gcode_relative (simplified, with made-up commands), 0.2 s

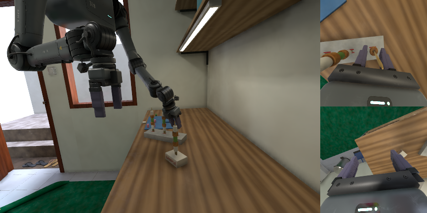R 239 -290 298, 0 0 -100, 0 100 0, 94. L 405 114 100, 22 31 -93, 82 -57 0, 36. Base. Camera 488 -696 394, -20 96 -21, 98 20 -6

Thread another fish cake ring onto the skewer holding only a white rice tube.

G4 P0
